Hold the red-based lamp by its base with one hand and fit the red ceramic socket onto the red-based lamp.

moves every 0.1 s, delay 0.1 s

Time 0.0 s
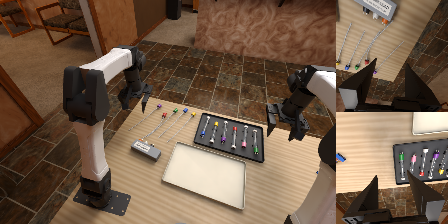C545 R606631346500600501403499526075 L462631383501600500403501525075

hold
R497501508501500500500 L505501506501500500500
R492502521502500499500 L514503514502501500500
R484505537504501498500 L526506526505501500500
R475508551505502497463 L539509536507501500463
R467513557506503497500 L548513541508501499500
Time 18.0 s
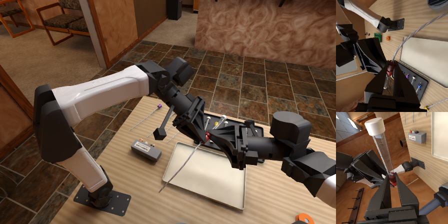C545 R528600329405520523513595473017 L524600324571559462448581528018

R470481421494453514500 L542499583542483484500
R473482425494456513500 L541499579540484485500
R474484430495459512500 L538500573538485486500
R475484432 L537500572537486487500
R475484432 L537499571
hold
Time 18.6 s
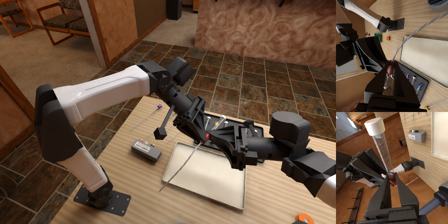C545 R527600328404519522513595473017 L525601325571559462448581528018

hold
R477486442495465510500 L532501560532488488500
R479489453496471508500 L527502549527490490500
R483491463497477507500 L522502537522493492500
R487494474498484505500 L517502526516495494500
R491496483498489504500 L511501516510497496500
R496498493499495502500 L506499506505498497500
R502500502500501500500 L501497496499500499500
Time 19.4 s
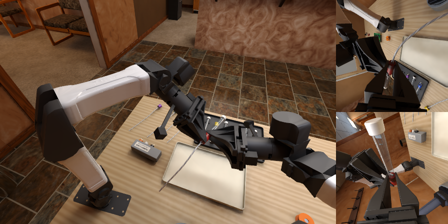C545 R528600328405521523514595473017 L524601324570560461448580529018

R507502509501506499500 L496494488494501500500
R508502511501507499500 L496494488493502501500
R507501510 L496494490494501501500
R502500504500503500500 L499495495497500500500
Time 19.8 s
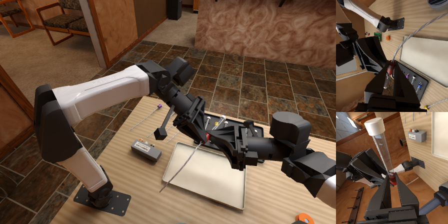C545 R529601329405521525514595473017 L523600322569560460447580529018

R499499499500499501500 L502496500499499499500
R498499498 L503497502500499499500
hold
hold
L502497501500500498518
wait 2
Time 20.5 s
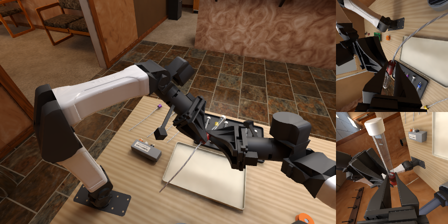C545 R529600329405520525513595473017 L524600323570560461447580529036

hold
L498495500
L491491502500500499500
R505499503 L481485503
R516499510499500500500 L470478502
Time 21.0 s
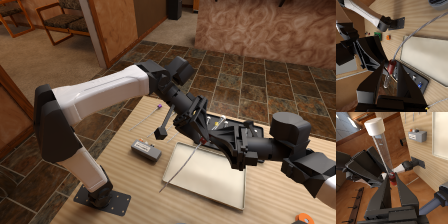C545 R529600329405520525513595473017 L523599324571560462448580529036

R523499517495503500500 L464476499499502500509
R524499522489505499500 L464477495
R517500518487505500500 L470482492497503501500
R509502511488504500500
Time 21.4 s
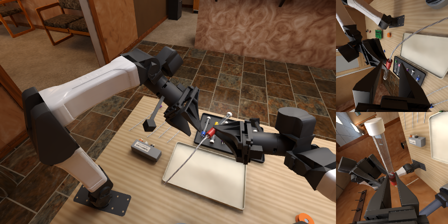C545 R536600336407522530512594468017 L515593326572560464448580530045

hold
hold
hold
R500501499498500500500 L498497497
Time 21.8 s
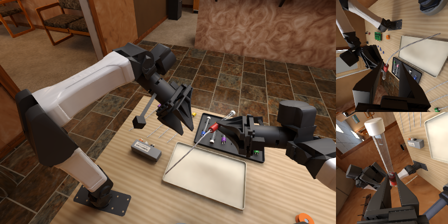C545 R537600338408524530511591461017 L511592325570560462447580529045

hold
hold
hold
hold
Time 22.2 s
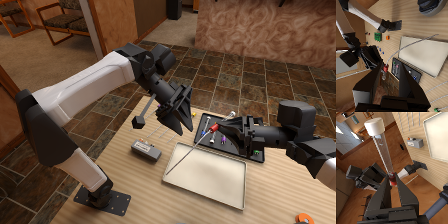C545 R537600337408524530511591460017 L511592325570560461447580529045

hold
R504499509493504500500
R508500518487509500500
R511501525481513500500
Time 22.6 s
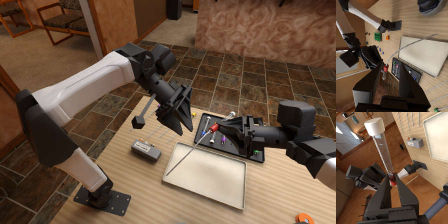C545 R537600338408525530511590459017 L511592325570560461447580529045

R515505527477516500500
R517508527475518500500
R518509525474519500500
R518510524474520501500
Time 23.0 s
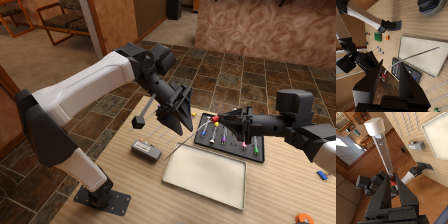C545 R541599347412530537504582443017 L511592325570560461447580529045

R519511522474521501500
R519512521474521501500
R519512520475522501500
R519511519475522501500
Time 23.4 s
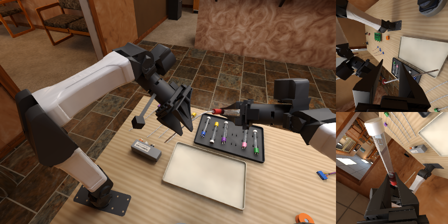C545 R545601354419538545492568427017 L511592325570560461447580529045

R519511518475523502500
R519512518476523502500
R520513517476523502500
R520513516476524502500
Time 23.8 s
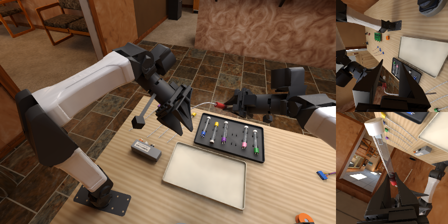C545 R550602361428547551476552418017 L511592325570560461447580529045

R520512515477524502500
R519512514477525502500
R519512512478525502500
R519512511479526502500
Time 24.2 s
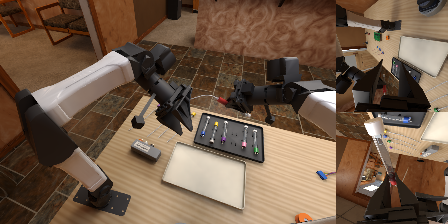C545 R554604367437555555459536416017 L511592325570560461447580529045

R520513510479526502500
R520513510480527502500
R520513509480527503500
R520513508481527503500
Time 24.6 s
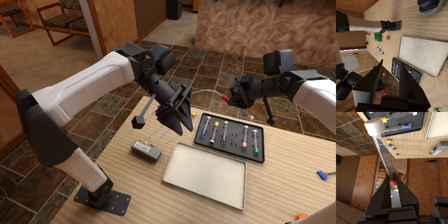C545 R559606371449564558440522423017 L511592325570560461447580529045

R520513508481528502500
R519513508482528502500
R519513508483528502500
R520513507483529502500
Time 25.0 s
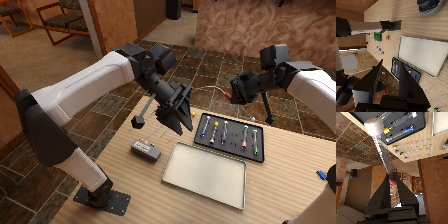C545 R564609376461571558423509436017 L511592325570560461447580529045

R520513507484529502500
R519514507485530501500
R519515505485530501500
R519516504486531500500
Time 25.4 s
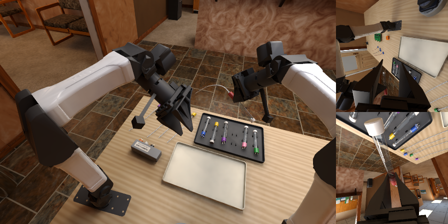C545 R568612379473578557410501456017 L511592325570560461447580529045

R519516504487531500500
R520516504488531500500
R520517504489531500500
R520518504490531499500
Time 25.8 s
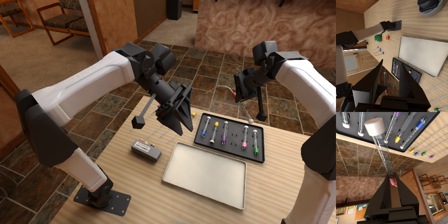C545 R573616382487584553402497481017 L511592325570560461447580529045

R519520504491531499500
R518522505492532498500
R518526504493531498500
R515538500494528498500
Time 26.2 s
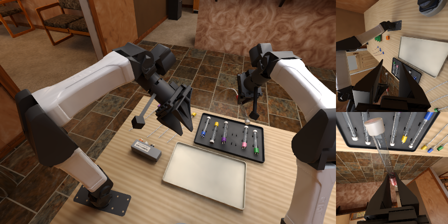C545 R578621385502588548400498508017 L511592325570560461447580529045

R512551493496522498500
R506563487498516499500
R502563487
R499553494
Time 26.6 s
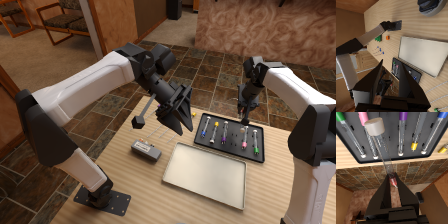C545 R581638379512592536404502527017 L511592325570560461447580529045

R498540503
R498523511511503500500
R498509515
hold
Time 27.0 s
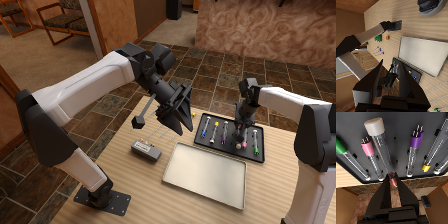C545 R580653375513592537404502530017 L511592325570560461447580529045

hold
hold
hold
hold
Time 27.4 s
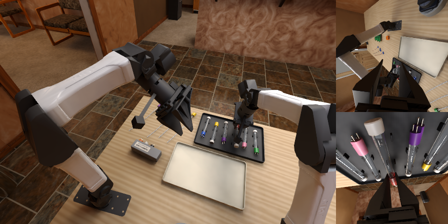C545 R580653377514590541405501530017 L511592325570560461447580529045

R500503504
R499509505502502500500
R498514505
R498516505
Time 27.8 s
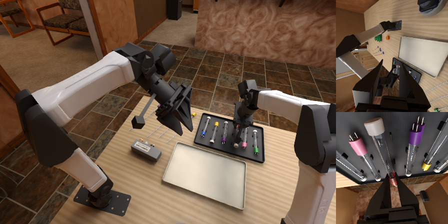C545 R580654377514590541405500530017 L511592325570560461447580529045

R498514505
R499511505
R501508504502501499500
R501506504
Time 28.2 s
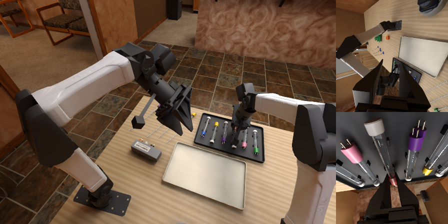C545 R579657378514590541405500531017 L511592325570560461447580529045

hold
hold
hold
hold
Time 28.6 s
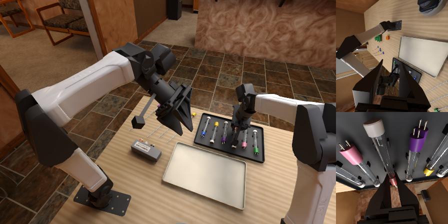C545 R579658378514590542405500532017 L511592325570560461447580529045

hold
R500504504501500499518
hold
hold
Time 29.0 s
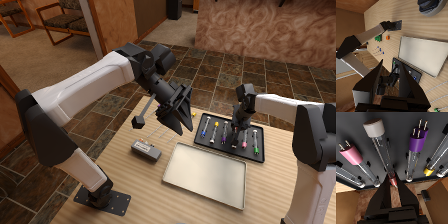C545 R579658378514590542405500532031 L511592325570560461447580529045

R501501503
hold
R501494502501499500500
R500485501
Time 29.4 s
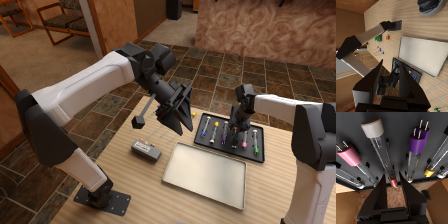C545 R579658378515590542405500532035 L511592325570560461447580529045

R500472500
R499461498499498500500
R500454496
R500454493
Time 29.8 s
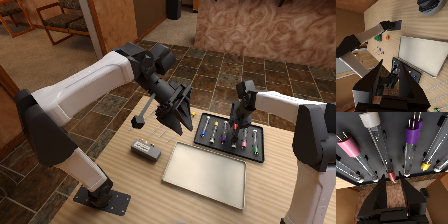C545 R579651380514588545405499532035 L511592325570560461447580529045

R501459489
R501466487
R501477486
hold
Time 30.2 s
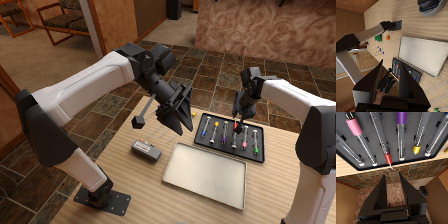C545 R579638381514588545405499532035 L511592325570560461447580529045

hold
hold
hold
hold
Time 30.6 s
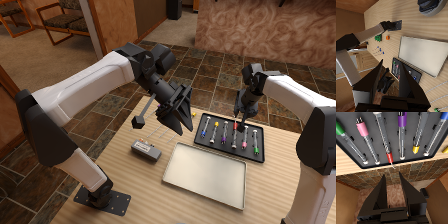C545 R580636378514590542405500532035 L511592325570560461447580529045

hold
hold
hold
hold
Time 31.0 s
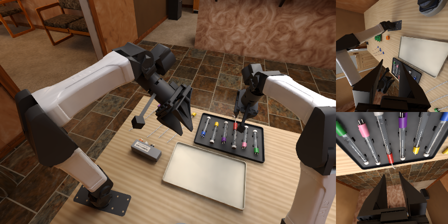C545 R580636378514590542405500532035 L511592325570560461447580529045

hold
hold
hold
hold
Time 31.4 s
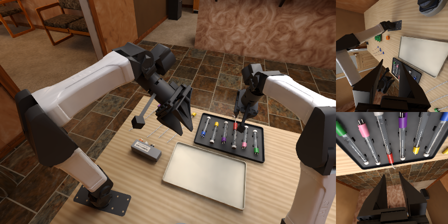C545 R580636378514590542405500532035 L511592325570560461447580529045

done
